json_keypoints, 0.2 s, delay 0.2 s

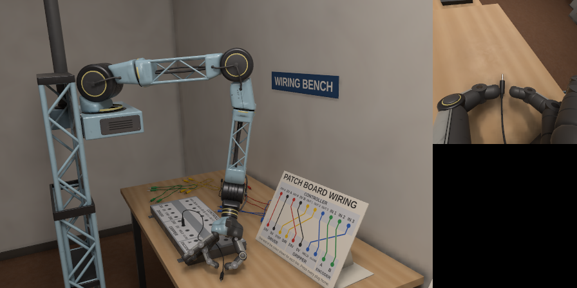R 327 -397 31, -45 -49 -75, -83 53 15, 16, tips 0 -21 158, 30 125 157, 0 18 160, -30 122 160. Base. Camera -149 -1488 765, 39 89 -24, 91 -41 -5
{"arm": {"points": [380.7, -337.6, 120.9, 341.9, -406.1, 28.5, 311.8, -386.9, 34.0], "thumb": [0.0, -21.1, 157.6], "index": [30.3, 125.0, 156.7], "middle": [0.0, 18.4, 160.0], "ring": [-30.3, 121.9, 159.5]}, "base": [0.0, 0.0, 0.000]}

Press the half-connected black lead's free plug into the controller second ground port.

{"arm": {"points": [378.9, -340.2, 112.7, 341.2, -409.3, 20.3, 310.5, -390.2, 25.8], "thumb": [0.0, -21.0, 157.7], "middle": [0.0, 19.2, 160.2], "ring": [-30.3, 125.2, 156.2]}}
